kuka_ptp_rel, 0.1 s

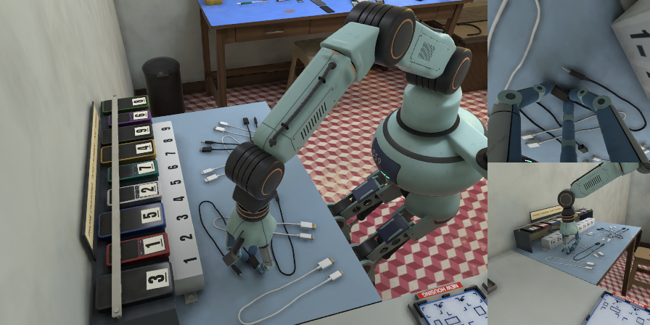R joints -28 47 63 -9 62 102, 544 291 18, 1 -5 -100, 34 -94 5, 22, tips 0 -37 146, 8 4 147, -9 5 147. Torso joints 203. Base. Camera 666 723 672, -18 -73 -66, -97 25 0

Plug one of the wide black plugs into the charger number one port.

PTP_REL {A1 -0.04, A2 -0.06, A3 0.06, A4 -0.01, A5 0.01, A6 0.04}
GRIP(6.8)
SET_index({index_x -1.3, index_y -0.8, index_z -1.3})
